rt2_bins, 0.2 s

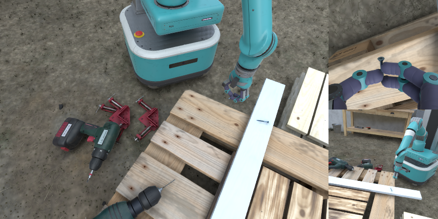R 498 86 201, 2 0 -100, 93 38 1, 0, tips 0 -8 108, 10 5 109, -10 4 109. Camera 801 -267 716, -53 16 -83, 31 95 -2

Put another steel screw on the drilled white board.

0 146 156 129 127 128 128 255 128 128 128 128 128 128 128 128 128
